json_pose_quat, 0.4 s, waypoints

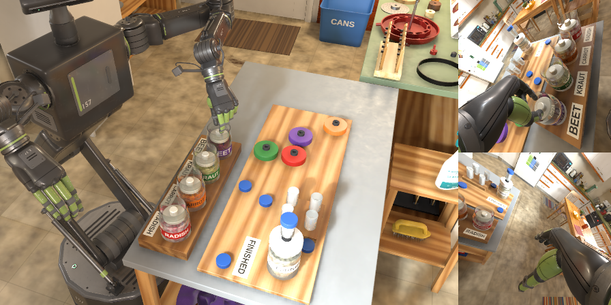R 359 -351 281, 0 0 -100, 100 0 0, 96, tips 15 -12 123, 21 106 124, 4 106 125, -13 107 122, -28 104 102. L 402 176 140, 1 0 -100, -86 51 0, 13, tips 15 -27 124, 16 -66 126, 7 -44 66, -10 -41 57, -22 -40 53. Base. Camera 1018 -668 991, -42 61 -68, 83 56 0
{"right": {"position": [0.359, -0.351, 0.281], "rotation": [0.001, -0.707, -0.707, 0.000], "gripper": 0.096, "thumb": [0.015, -0.012, 0.123], "index": [0.021, 0.106, 0.124], "middle": [0.004, 0.106, 0.125], "ring": [-0.013, 0.107, 0.122], "little": [-0.028, 0.104, 0.102]}, "left": {"position": [0.402, 0.176, 0.140], "rotation": [0.003, -0.497, 0.868, -0.001], "gripper": 0.013, "thumb": [0.015, -0.027, 0.124], "index": [0.016, -0.066, 0.126], "middle": [0.007, -0.044, 0.066], "ring": [-0.010, -0.041, 0.057], "little": [-0.022, -0.040, 0.053]}, "base": [0.000, 0.000, 0.000]}

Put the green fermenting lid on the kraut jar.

{"left": {"position": [0.402, 0.177, 0.166], "rotation": [0.003, -0.497, 0.868, 0.000], "gripper": 0.012, "thumb": [0.015, -0.027, 0.125], "index": [0.015, -0.066, 0.125], "middle": [0.006, -0.043, 0.072], "ring": [-0.010, -0.041, 0.063], "little": [-0.021, -0.039, 0.059]}}
